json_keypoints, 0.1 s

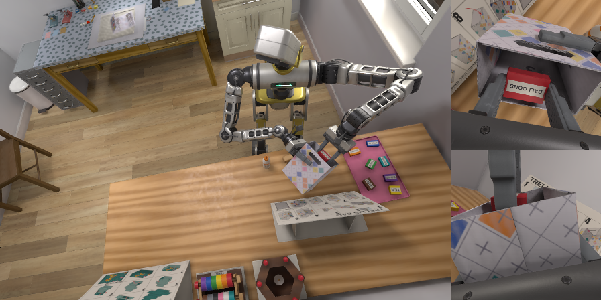R 461 123 157, 75 66 6, 46 -58 67, 80. L 449 166 193, 30 -40 -87, -79 -61 0, 51. Base. Camera 894 -71 1178, -42 -17 -89, -7 98 -16
{"right": {"points": [371.4, 44.4, 149.8, 438.4, 152.8, 123.8, 484.3, 94.2, 190.8]}, "left": {"points": [412.8, 213.7, 297.0, 420.9, 144.4, 193.1, 477.2, 188.1, 192.8]}, "base": [0.0, 0.0, 0.000]}

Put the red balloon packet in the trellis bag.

{"right": {"points": [371.5, 44.2, 149.8, 438.8, 152.1, 124.5, 483.7, 94.8, 190.3]}, "left": {"points": [427.4, 197.1, 271.7, 436.5, 128.4, 167.8, 491.4, 170.8, 167.7]}, "base": [-0.1, 0.0, 0.000]}
